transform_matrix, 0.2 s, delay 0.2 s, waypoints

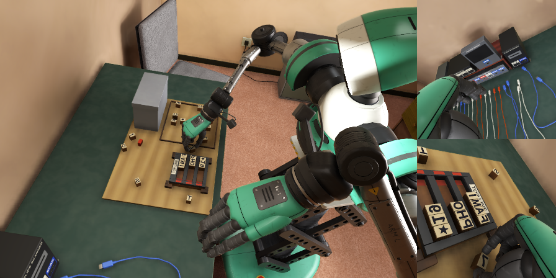R 401 -215 33, 0 0 -100, 94 34 0, 10, tips 15 31 124, 16 68 125, 6 43 74, -10 41 66, -21 39 60. L 438 301 450, 0 0 -100, -100 0 0, 96, tips 15 12 123, 21 -106 124, 4 -106 125, -13 -107 122, -28 -104 102. Base. Camera 583 499 902, -21 -64 -74, -98 18 12
right matrix: -0.339 0.941 0.002 0.401 0.941 0.339 0.003 -0.215 0.002 0.003 -1.000 0.033; gripper: 0.010; thumb: 0.015 0.031 0.124; index: 0.016 0.068 0.125; middle: 0.006 0.043 0.074; ring: -0.010 0.041 0.066; little: -0.021 0.039 0.060
left matrix: 0.001 -1.000 -0.002 0.438 -1.000 -0.001 0.000 0.301 0.000 0.002 -1.000 0.450; gripper: 0.096; thumb: 0.015 0.012 0.123; index: 0.021 -0.106 0.124; middle: 0.004 -0.106 0.125; ring: -0.013 -0.107 0.122; little: -0.028 -0.104 0.102
base: 0.000 0.000 0.000

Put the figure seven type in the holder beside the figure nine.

right matrix: -0.229 0.973 0.000 0.399 0.973 0.229 -0.001 -0.195 -0.001 0.000 -1.000 0.066; gripper: 0.002; thumb: 0.015 0.036 0.124; index: 0.016 0.064 0.125; middle: 0.006 0.043 0.073
left matrix: 0.000 -1.000 0.000 0.438 -1.000 0.000 0.000 0.301 0.000 0.000 -1.000 0.449
base: 0.001 0.000 0.000
